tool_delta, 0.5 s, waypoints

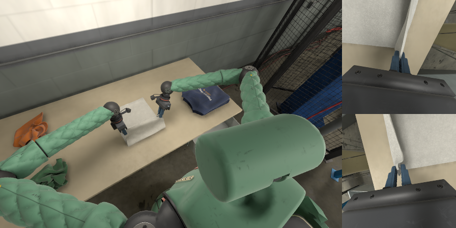R 4 912 614, -19 89 -42, -54 26 80, 12. L -214 910 465, 22 96 -16, 54 -26 -80, 3. Base. Camera 1828, 7 82 57, 100 -9 0

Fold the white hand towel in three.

R496543513527494511494 L498456515471496498497 B500500500
